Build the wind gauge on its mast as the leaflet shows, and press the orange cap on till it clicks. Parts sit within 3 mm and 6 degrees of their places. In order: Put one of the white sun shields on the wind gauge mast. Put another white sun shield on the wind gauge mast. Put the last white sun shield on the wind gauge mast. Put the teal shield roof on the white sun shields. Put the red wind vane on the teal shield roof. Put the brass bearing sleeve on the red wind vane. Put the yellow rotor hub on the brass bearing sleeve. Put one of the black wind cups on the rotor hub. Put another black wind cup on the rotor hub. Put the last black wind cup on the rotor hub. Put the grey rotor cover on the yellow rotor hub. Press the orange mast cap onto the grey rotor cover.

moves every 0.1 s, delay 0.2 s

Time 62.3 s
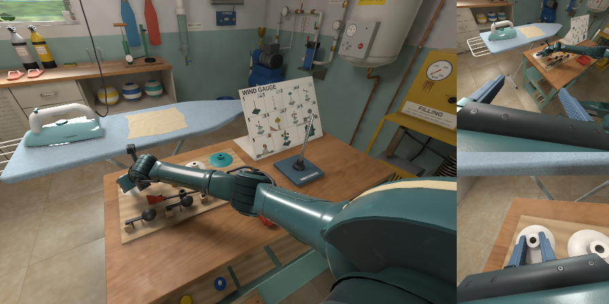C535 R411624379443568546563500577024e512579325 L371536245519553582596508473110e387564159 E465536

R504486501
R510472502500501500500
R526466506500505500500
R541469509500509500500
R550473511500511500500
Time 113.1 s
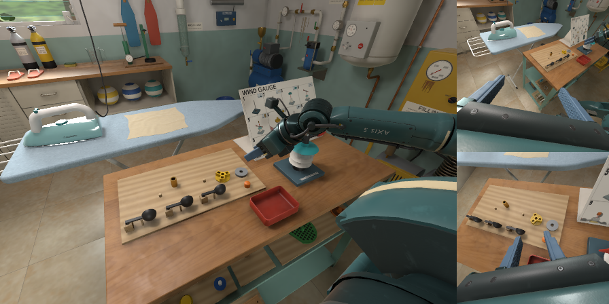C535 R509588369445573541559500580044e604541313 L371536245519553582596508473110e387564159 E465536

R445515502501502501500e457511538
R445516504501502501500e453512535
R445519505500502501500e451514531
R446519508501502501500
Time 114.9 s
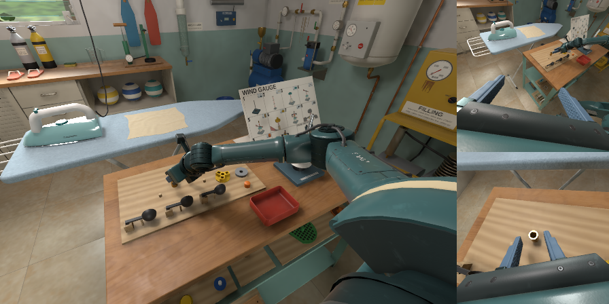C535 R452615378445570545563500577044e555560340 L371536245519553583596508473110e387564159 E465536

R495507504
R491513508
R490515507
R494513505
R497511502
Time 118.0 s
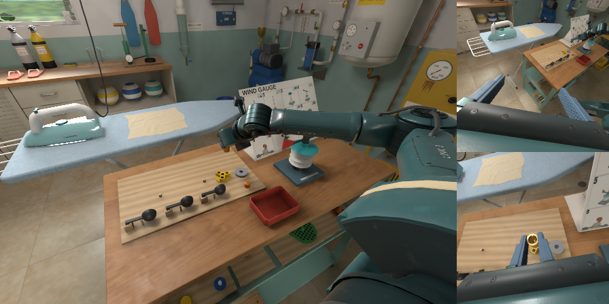C535 R504586391466571562588501547020e590545327 L371536245519553583596508473110e387564159 E465536

R552473509500511500500
R552472509500511500500
R552473509500511500500
R552472509500511500500
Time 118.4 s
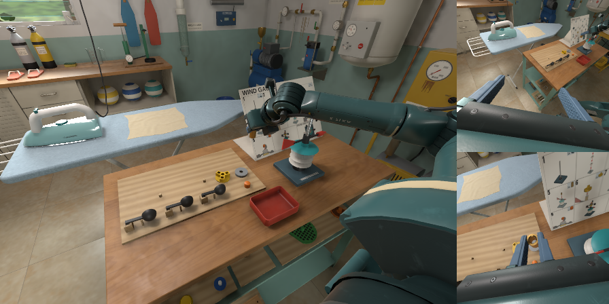C535 R525575395476570567595501533020e600541318 L371536245519553583596508473110e387564159 E465536

R551472509500511500500
R550473508500510500500
R544477507500509500500
R535482506500507500500
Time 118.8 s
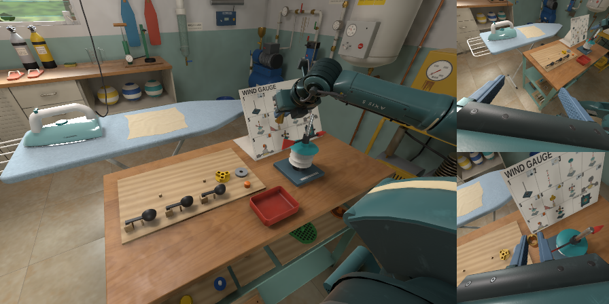C535 R544565398485570569598501520020e607539309 L371536245519553583596508473110e387564159 E465536

R520490504500505500500
hold
hold
hold
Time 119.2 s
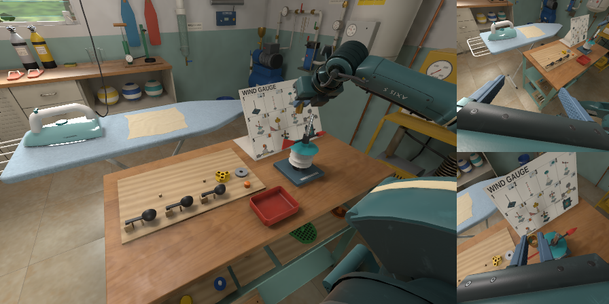C535 R554560400490570570599501512020e609539307 L371536245519553583596508473110e387564159 E465536

hold
hold
R499499500
hold
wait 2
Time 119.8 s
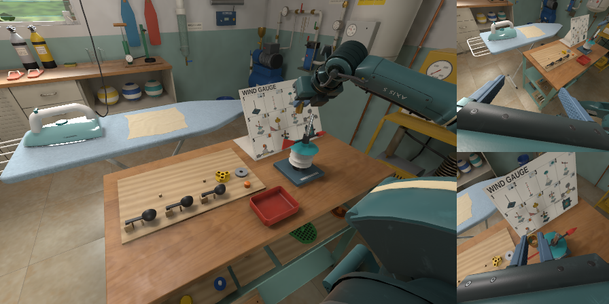C535 R554560400491570570599501512020e608539307 L371536245519553582596508473110e387564159 E465536

R514501504500499500500
R527502509e507502490
R534504511500499501500e508503490
R529505510
R518508506
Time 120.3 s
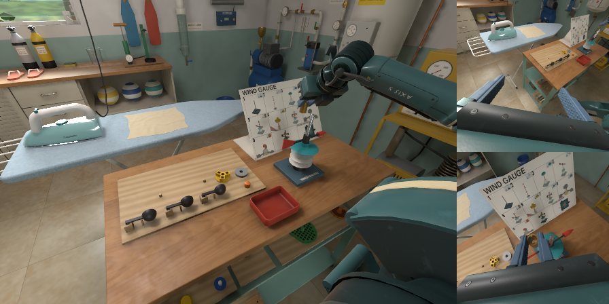C535 R561560403490570570599501513020e610539304 L371536245519553582596508473110e387564159 E465536

R507512502
R502515500
R501518500
R499528500
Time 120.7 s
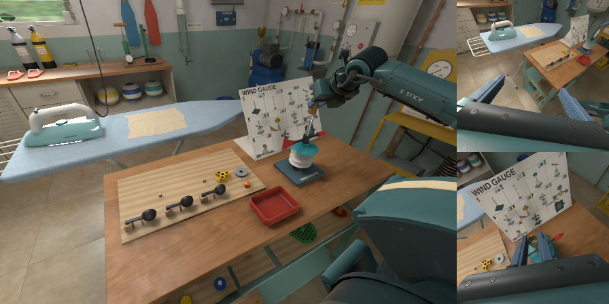C535 R567564405489570570599502514020e611539302 L371536245519553583596508473110e387564159 E465536

R499537500
R499536500
R499529500
R499519500
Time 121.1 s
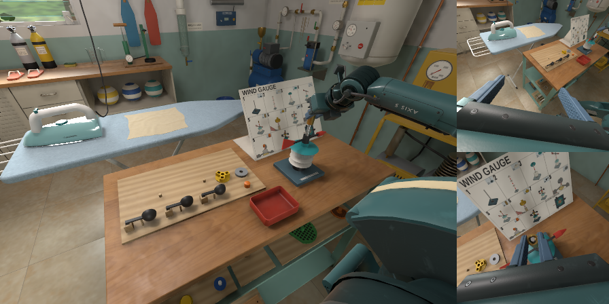C535 R567579405489570570599502514020e612539301 L370536245519553582596508473110e387564159 E465536

R499512500
R499506500
hold
R500502500500500500500
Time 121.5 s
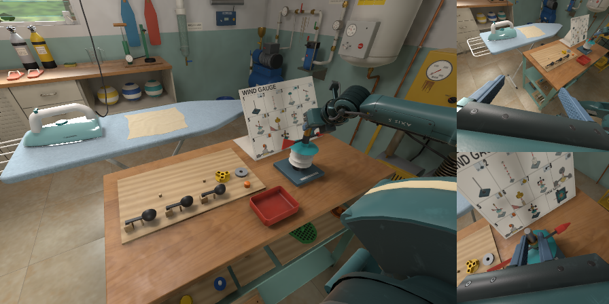C535 R567584405489570571599502514020e612539302 L370536245519553583596508473110e387564159 E465536

hold
hold
R499503500499500500522
hold
hold
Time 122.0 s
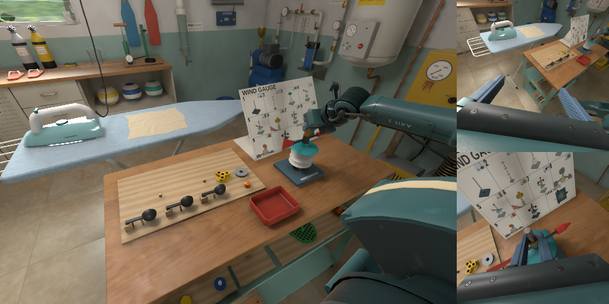C535 R567584405489570571599501514020e612539301 L371536245519553583596508473110e387564160 E465536

hold
hold
hold
hold
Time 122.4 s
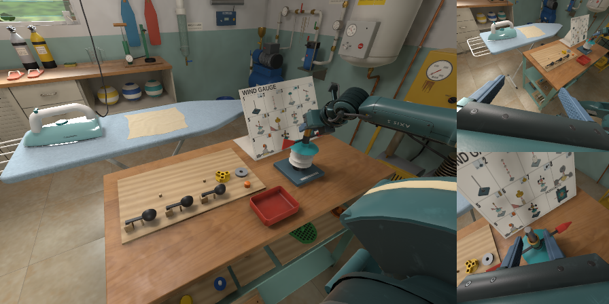C535 R567585405489570570599502514042e612539302 L371536245519553582596508473110e387564159 E465536

hold
R502491489
R501483477500499500500
R492481465500495500500e512500474
R479486461500491500500
R465496464500487500500
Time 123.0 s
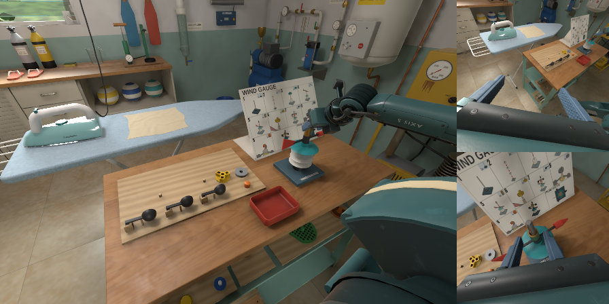C535 R566579397487570570599502516042e615538295 L371536245519553583596508473110e387564159 E465536

R455504469500485499497
R449510474500484499500
R447513478499483500500
R447516485499483500500
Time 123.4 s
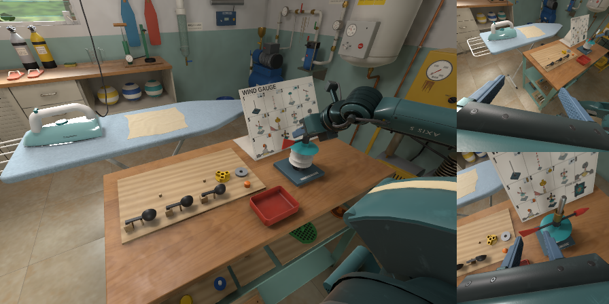C535 R546580382472570566592500538039e616537292 L371536245519553582596508473110e387564159 E465536

R447519490499483500500
R447522497500484500500
R449524503500484500500
R450526508500483500500
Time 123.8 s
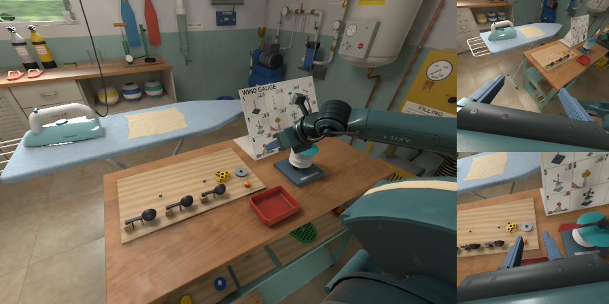C535 R524588378458571557581501559039e611539303 L371536245519553582596508473110e387564159 E465536

R452527512500483500497
R455528516500484500500
R458530519500484500500e466510535
R463534520500486500500
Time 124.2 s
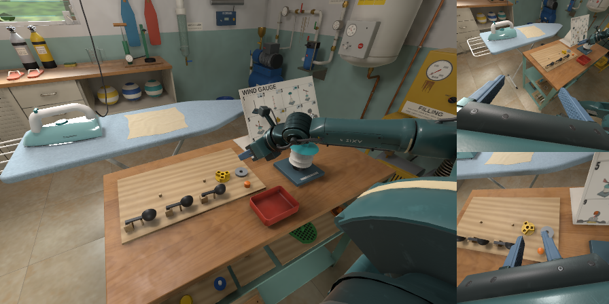C535 R507598383447571547567500575036e599544319 L371536245519553582596508473110e387564159 E465536

R468536519500490500500
R477535514500495500500
R484527511
R493516506
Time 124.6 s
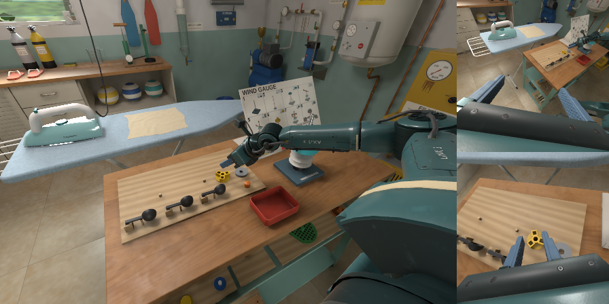C535 R492614390441571538554500584036e586549330 L371536245519553582596508473110e387564159 E465536

hold
hold
hold
hold
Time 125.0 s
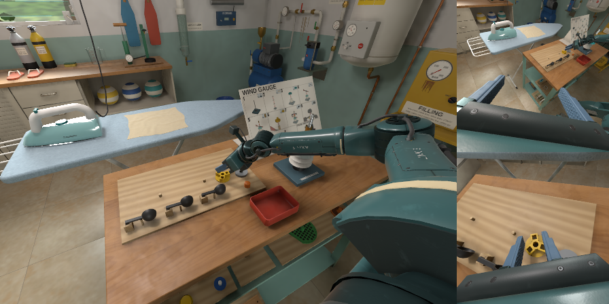C535 R491617391441571538555500584036e583551331 L371536245519553583596508473110e387564159 E465536

hold
R494507504
R489515507
R488519507
R492516506
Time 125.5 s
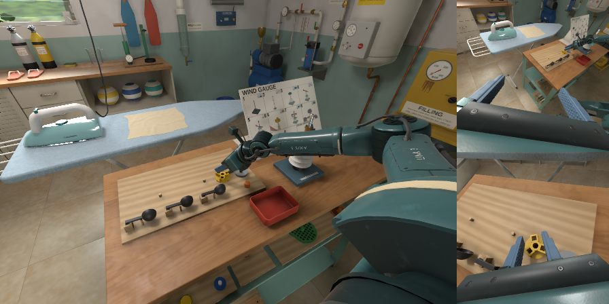C535 R488621393441571538554500584036e580552333 L371536245519553582596508473110e387564159 E465536

R496513503500501500500
R499510502
R500506500
R500502500
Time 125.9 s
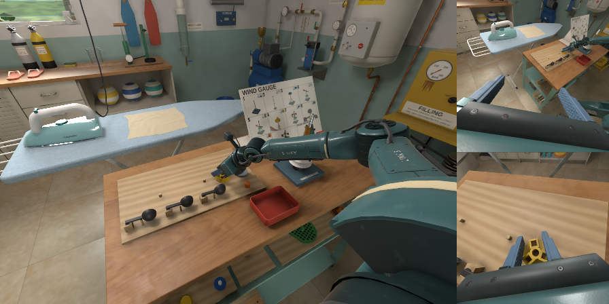C535 R487625395441571539555500583036e576555334 L371536245519553582596508473110e387564159 E465536

R500500500
R500500500500500500464
hold
hold
hold
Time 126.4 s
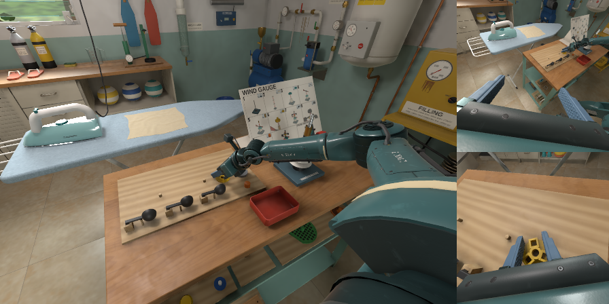C535 R487626394441571539555500583030e576555334 L371536245519553582596508473110e387564159 E465536

hold
hold
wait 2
R502486500
R505471501
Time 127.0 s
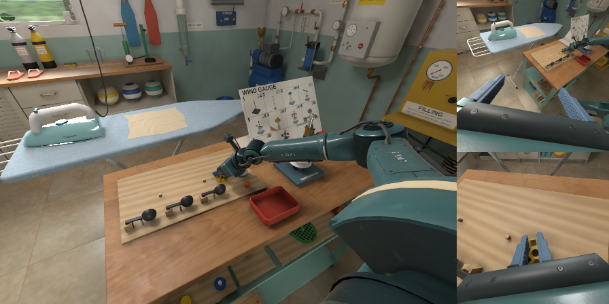C535 R487626394441571539555500583017e576555334 L371536245519553583596508473110e387564159 E465536

R516460501
R528458501
R536458501500499500500
R538459501
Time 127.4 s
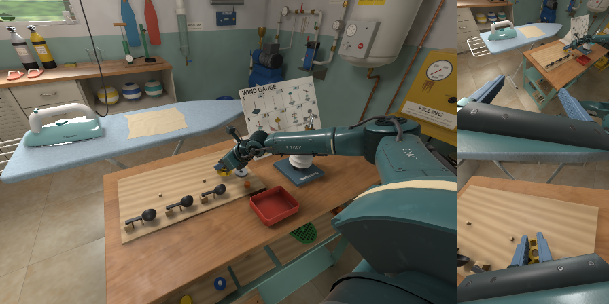C535 R491614395441571539555500583017e584549331 L371536245519553583596508473110e387564159 E465536

R539460501500499501500
R540461501
R541463501
R541464501
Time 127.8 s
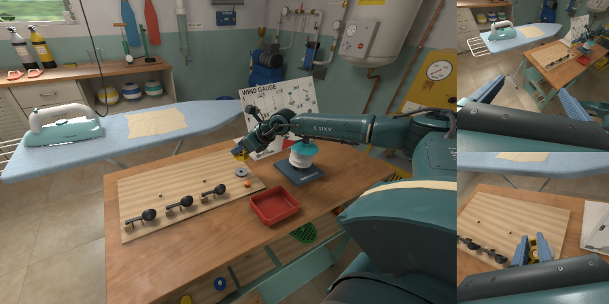C535 R508597395440570539555500584017e596544322 L371536245519553583596508473110e387564159 E465536

R542465502500499500500
R544466502
R545466502
R546467502
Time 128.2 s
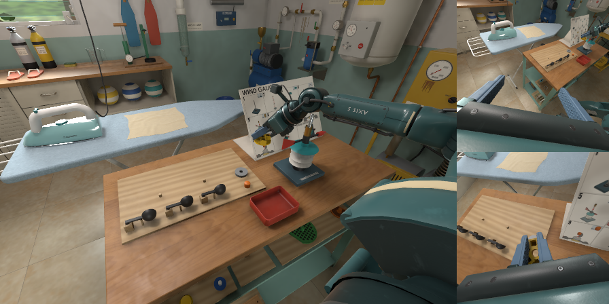C535 R525582396440570539554500584017e604541313 L371536245519553583596508473110e387564159 E465536

R546469502500500501500
R545472502
R540476502
R533481501
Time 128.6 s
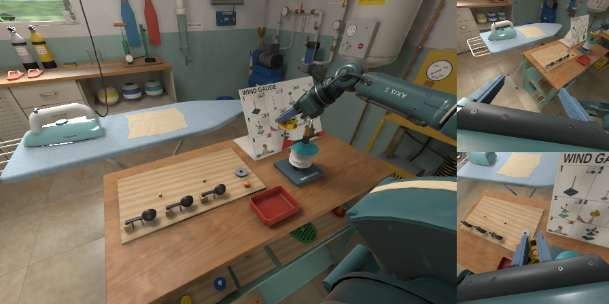C535 R545568397439569539554500584017e609539306 L371536245519553583596508473110e387564159 E465536

R519490501
R507496501500499500500
hold
R499500500
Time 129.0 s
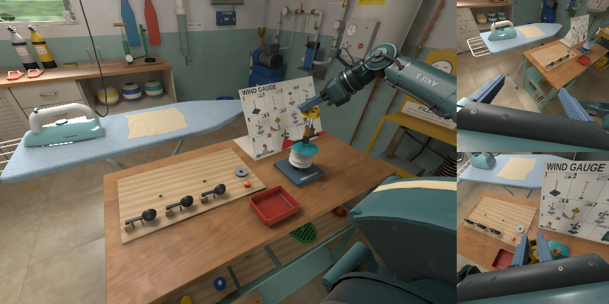C535 R556562397439569539554500584017e610539305 L370536245519553583596508473110e387564159 E465536

R500501502
R507502512
R513503523
R514505525
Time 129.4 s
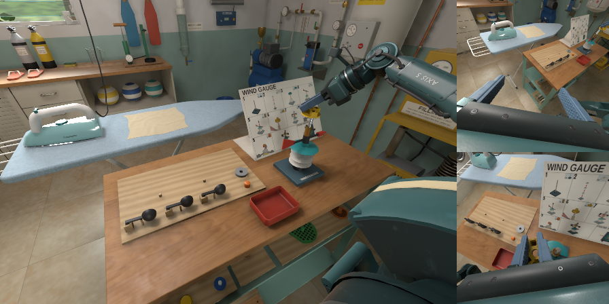C535 R556562398439569538553500585017e609539307 L371536245519553583596508473110e387564159 E465536

R511507520
R507510511
R503513504
R501516501
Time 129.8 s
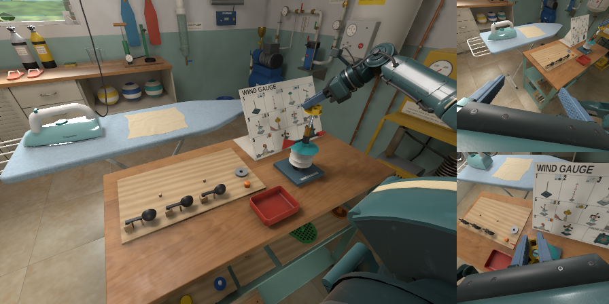C535 R561564407439569538553500585017e604540313 L371536245519553582596508473110e387564159 E465536

R500519500
R499523500
R500522500
R500518500
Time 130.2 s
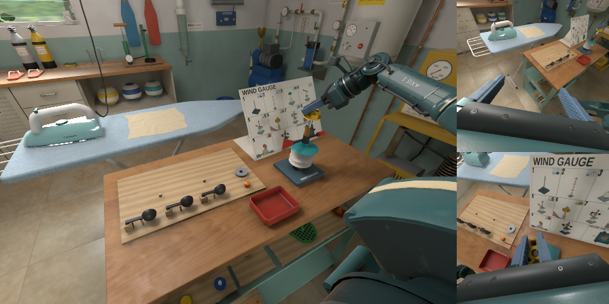C535 R562571408439570538553500585017e605540312 L371536245519553583596508473110e387564159 E465536

R500512500
hold
hold
R500501500
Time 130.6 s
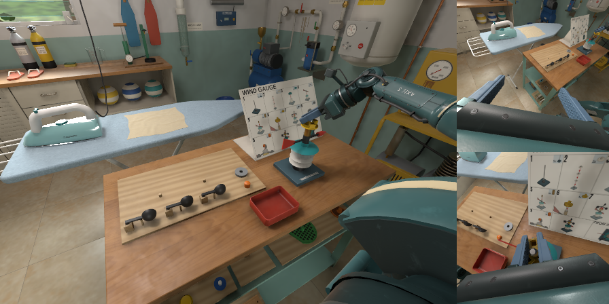C535 R562578408439569539554500584017e605540312 L371536245519553583596508473110e387564159 E465536

hold
R500501500499500500519
hold
hold
hold
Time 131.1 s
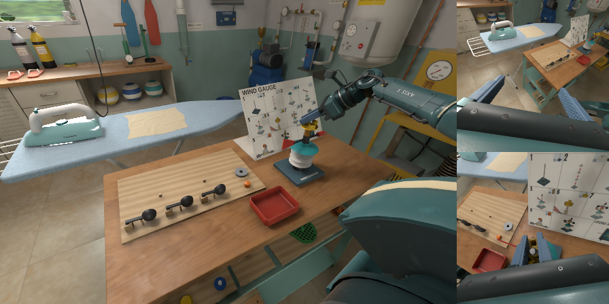C535 R562578408439570538553500585026e605540312 L371536245519553583596508473110e387564159 E465536

hold
hold
R500486498
R497475494
